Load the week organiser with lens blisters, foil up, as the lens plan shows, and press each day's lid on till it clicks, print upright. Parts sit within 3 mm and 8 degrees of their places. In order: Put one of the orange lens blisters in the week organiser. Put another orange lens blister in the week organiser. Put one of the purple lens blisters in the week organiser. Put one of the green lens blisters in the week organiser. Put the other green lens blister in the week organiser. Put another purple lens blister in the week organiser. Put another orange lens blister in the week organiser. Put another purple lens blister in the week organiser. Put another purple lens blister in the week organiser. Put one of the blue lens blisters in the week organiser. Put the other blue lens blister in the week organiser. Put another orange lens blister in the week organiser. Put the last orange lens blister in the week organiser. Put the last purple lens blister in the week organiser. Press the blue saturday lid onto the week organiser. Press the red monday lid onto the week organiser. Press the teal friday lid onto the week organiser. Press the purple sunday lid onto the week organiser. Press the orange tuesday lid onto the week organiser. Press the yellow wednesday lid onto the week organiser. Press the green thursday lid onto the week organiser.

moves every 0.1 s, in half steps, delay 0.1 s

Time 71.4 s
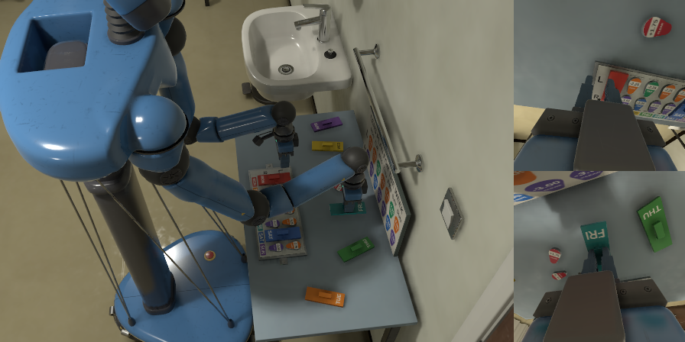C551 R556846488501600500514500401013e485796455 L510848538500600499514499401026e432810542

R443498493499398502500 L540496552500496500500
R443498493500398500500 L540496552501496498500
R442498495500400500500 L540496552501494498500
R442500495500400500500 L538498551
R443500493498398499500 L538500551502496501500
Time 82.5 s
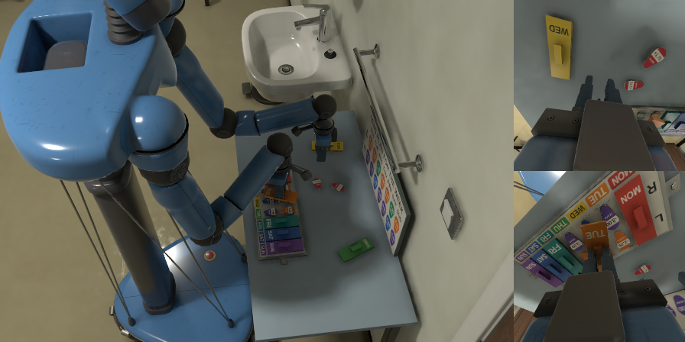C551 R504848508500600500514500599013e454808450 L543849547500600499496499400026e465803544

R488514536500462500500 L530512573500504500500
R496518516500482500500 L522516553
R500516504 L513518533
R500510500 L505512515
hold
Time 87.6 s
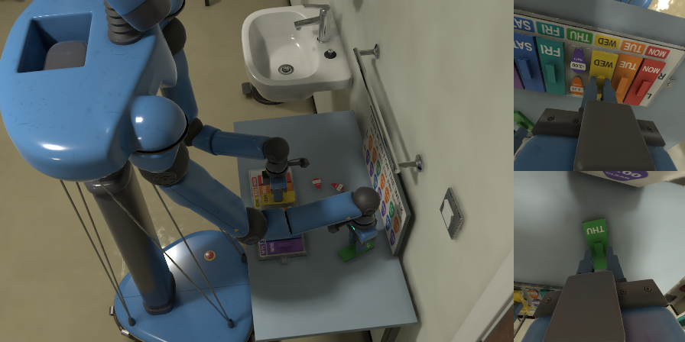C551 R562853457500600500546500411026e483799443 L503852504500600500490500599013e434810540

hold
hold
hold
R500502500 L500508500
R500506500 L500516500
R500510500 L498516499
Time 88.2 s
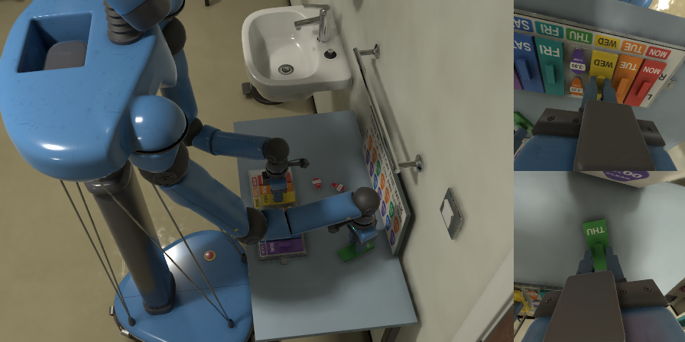C551 R562853458500600500546500411026e483799443 L503853504500600500490500599013e434810540

R500510500 L498514499
R500508500 L500514500
R502508501 L500518500
R502508501
R502508501
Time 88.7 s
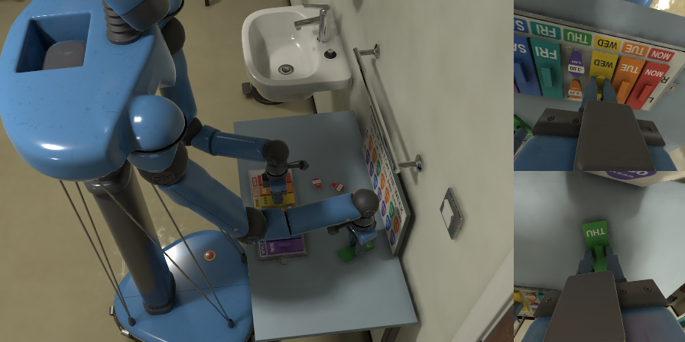C551 R562856458500600500546500411026e484799443 L503855504500600500490500599013e433810540

R502508501 L500510500
R502506501500500500482 L500502500500500500510
L500502500500500500509
R500500500
hold
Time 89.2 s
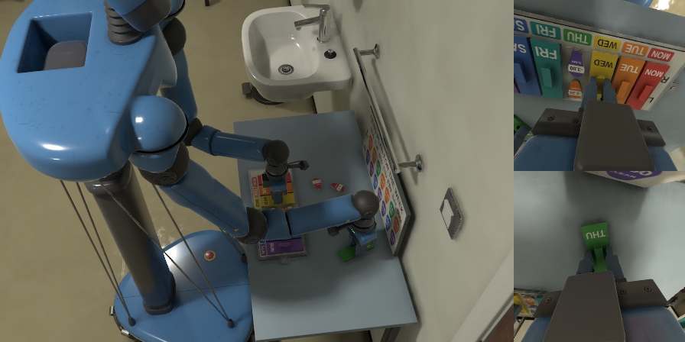C551 R562857458500600500546500411020e483799443 L503855504500600500490500599013e433810540

hold
hold
R500498500 L500498500
R500486500500500500504 L500486500
R498472499 L500474500500500500540
R490458505500488500500 L499472508500498500540
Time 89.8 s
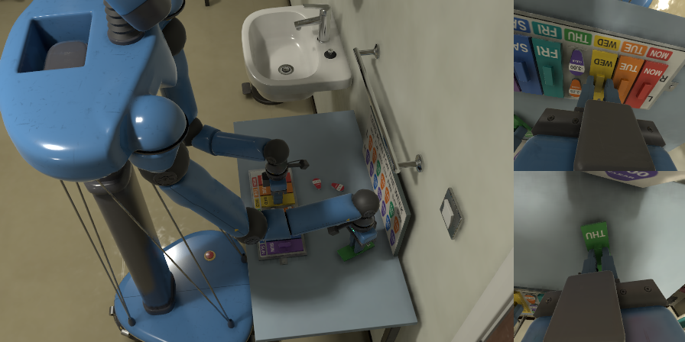C551 R562854458500600500546500411013e483799443 L503852504500600500490500599022e434810540

R479452511500472500500 L497474518500494500540
R463466524500448500500 L496480533500488500540
R447484533499428502500 L496488545500484500540
R436494540499412502500 L493492557500480500540
R430496544500404500500 L494494562500478500533
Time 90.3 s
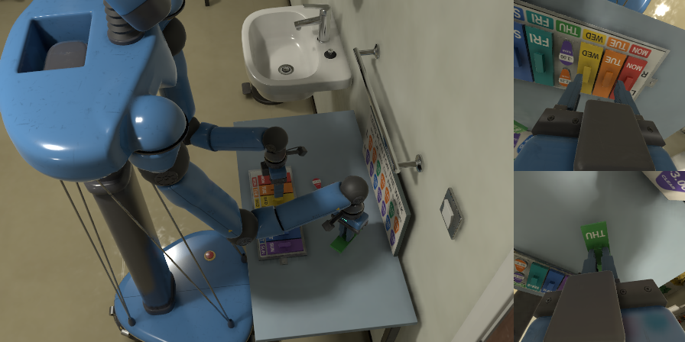C551 R552847463500600500581500441013e478802444 L502848512500600500480500598068e431810541

R427496545500400500500 L494496562500478500500
R428496543500400500500 L494496562502478501500
R428498543499400502500 L493496564502478501500
R428500543499400502500 L495498564500478500500
R427502545502400501500 L493500564500478500500
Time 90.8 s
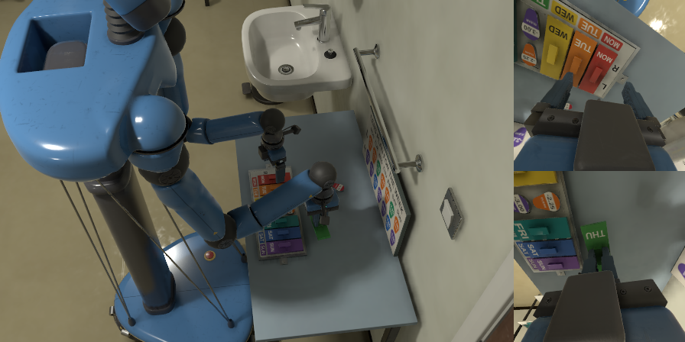C551 R532846476500600499595500531013e463807444 L500847530500600500459500591093e425810543

R427504545502400501500 L493500564502478501500
R427504545500400500500 L494500562502478501500
R428506543499400502500 L494498562503478499500
R434508539501408503500 L493494564503478499500
R442510536502420501500 L495492564500478500500
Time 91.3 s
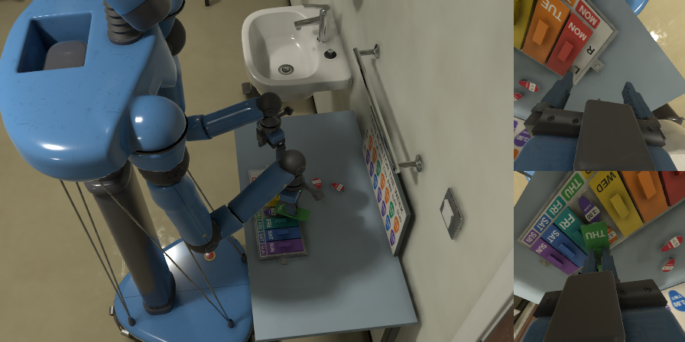C551 R512847488500600499530501595013e451809442 L499847547500600500441500581093e422810541

R458512527500440500500 L495492558500480500500
R473516515500462500500 L496494550502482501500
R487518506502482501500 L497496537502486501500
R497518501 L498498523502492501500
R500510500 L500498511
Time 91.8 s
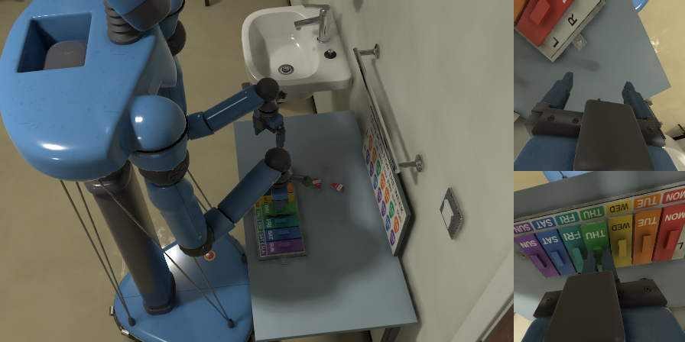C551 R504851493500600500490500599013e446810440 L497845560500600500428500570093e423810540

hold
R500500500
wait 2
R500506500
R500514500
R500516500
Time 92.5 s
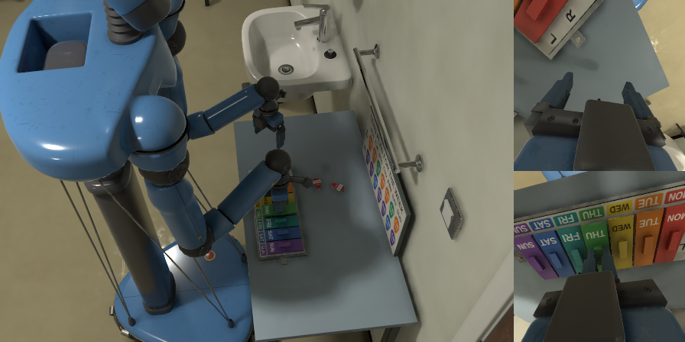C551 R504853493500600500490500599013e446810439 L497845561500600500428500570093e424810540

R500516500
R500514500
R500516500
R500516500
hold
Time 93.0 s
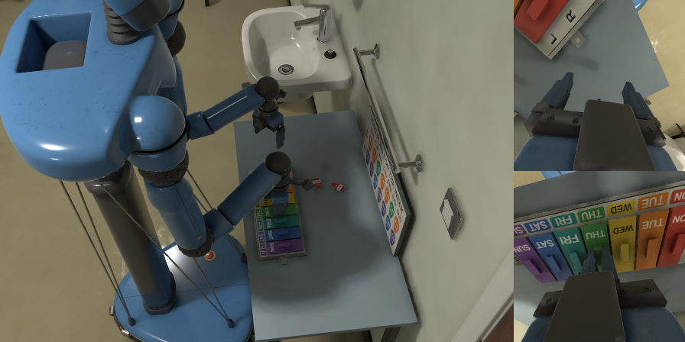C551 R504855493500600500490500599013e446809439 L497845561500600500428500570093e424810540

R500508500
R500502500500500500510
R500502500500500500509
hold
hold
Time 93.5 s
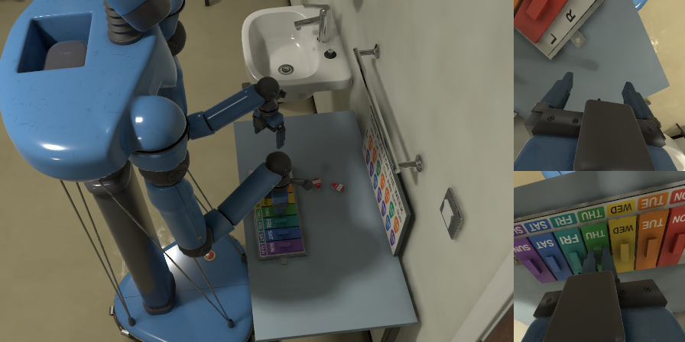C551 R504855493500600500490500599023e446810439 L497845561500600500428500570093e424810540

R498498499
R498486499
R501474498500500500540
R503468486500504500540
R503470469500510500540
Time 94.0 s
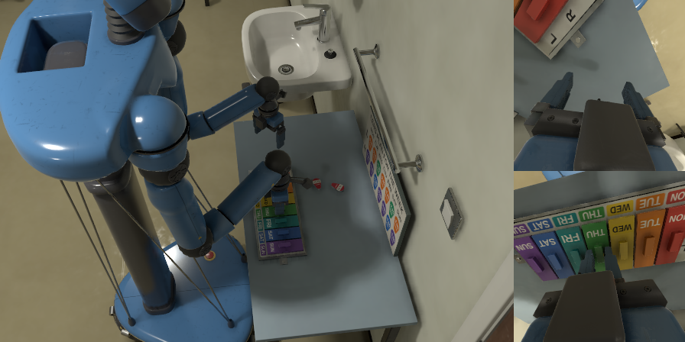C551 R504852493500600500490500599022e446810439 L497845561500600500428500570093e424810540

R504480444500518500540
R506490421500526500540
R509492403499530502540
R511494393497534501538
R512498389498536499500
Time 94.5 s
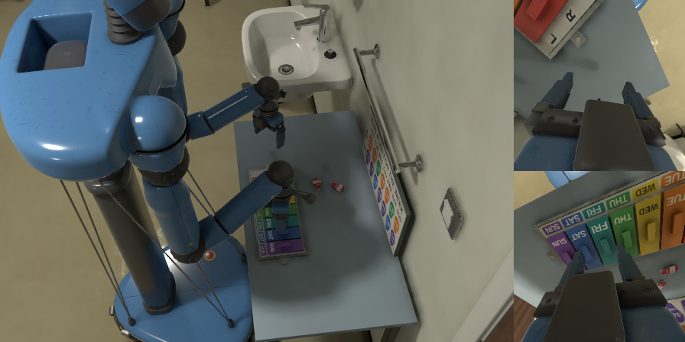C551 R506847475500600501509499600062e441810434 L497845561500600500428500570093e424810540

R510500388498534499500
R510498390498534499500
R511494391498536499500
R511492397498532499500
R509492409498528499500
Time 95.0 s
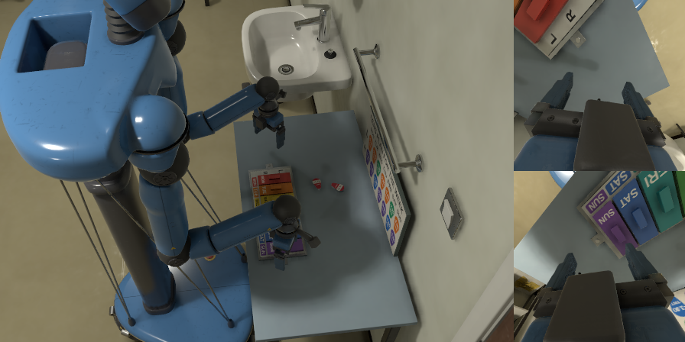C551 R509846445500600501541499591094e433810433 L497845561500600500428500570093e424810540

R506494434498520499500
R506496457497514501500
R503498480
hold
R501500498
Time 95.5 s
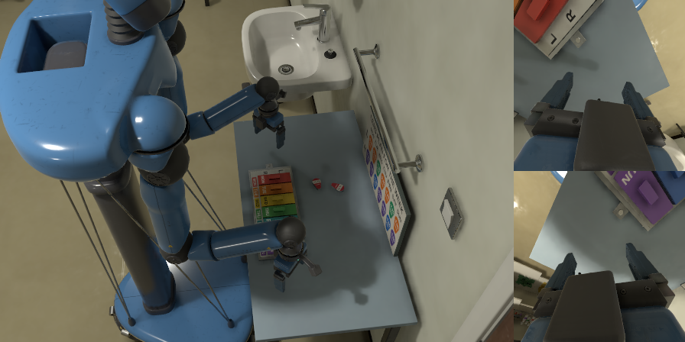C551 R511845430500600500556500583094e434810435 L497845561500600500428500570093e424810540

hold
hold
hold
hold
hold
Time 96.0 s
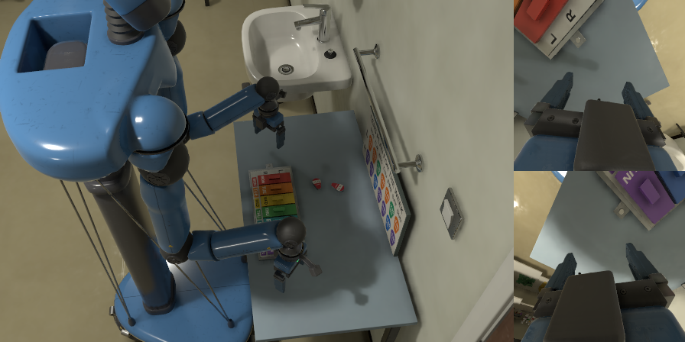C551 R511845429500600500556500583094e435810435 L497845561500600500428500570093e424810540

hold
hold
hold
hold
hold
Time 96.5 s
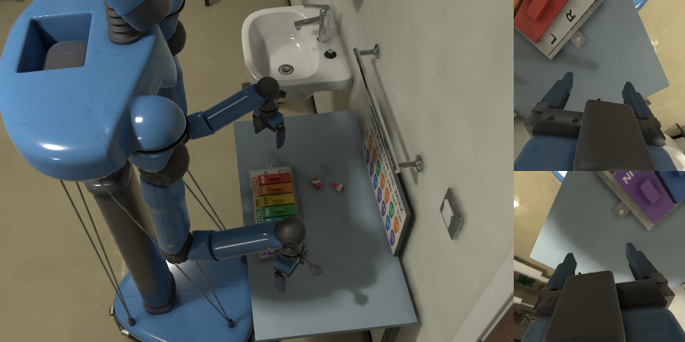C551 R511845429500600500556500583094e435810435 L497845561500600500428500570093e424810540

done
